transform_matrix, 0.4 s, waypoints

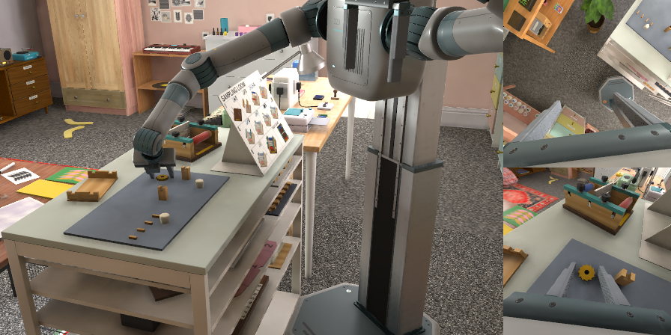R 613 -361 25, -30 -64 -70, -91 42 0, 55. L 384 421 495, 0 -1 -100, 0 -100 1, 128. Base. Camera 1022 1210 698, -40 -84 -38, -90 44 -2
right matrix: -0.291 -0.909 -0.298 0.613 -0.641 0.417 -0.644 -0.361 0.710 0.004 -0.705 0.025; gripper: 0.055
left matrix: 1.000 0.000 0.004 0.384 0.000 -1.000 -0.005 0.421 0.004 0.005 -1.000 0.495; gripper: 0.128
base: 0.000 0.000 0.000

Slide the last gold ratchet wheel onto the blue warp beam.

right matrix: -0.292 -0.909 -0.298 0.612 -0.640 0.417 -0.645 -0.361 0.711 0.003 -0.704 0.024; gripper: 0.015
left matrix: 1.000 0.000 0.004 0.384 0.000 -1.000 -0.004 0.420 0.004 0.004 -1.000 0.495
